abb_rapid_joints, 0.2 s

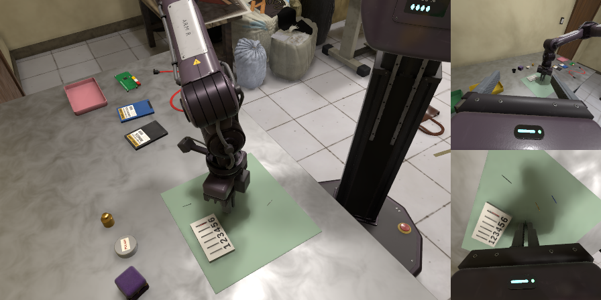R joints 72 63 -94 103 -72 -12 39, 423 -304 21, 0 0 -100, -100 2 0, 7. L joints 23 64 -21 118 -39 28 -117, 482 98 323, 25 -95 -18, -96 -26 2, 110. Torso joints 743. Camera 815 -111 624, -64 -31 -71, -39 92 -5
T_ROB_R: MoveAbsJ [72.2,63.0,-94.3,102.8,-71.7,-12.2,39.3], vmax, fine, tool0;
T_ROB_R: g_MoveTo 7.1;
T_ROB_L: MoveAbsJ [23.2,63.8,-20.6,117.8,-39.4,28.1,-117.0], vmax, fine, tool0;
T_ROB_L: g_MoveTo 110.0;
Set_torso [743.4];

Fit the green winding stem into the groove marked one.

T_ROB_R: MoveAbsJ [71.6,63.1,-94.6,102.2,-70.8,-12.4,38.4], vmax, fine, tool0;
T_ROB_R: g_MoveTo 8.5;
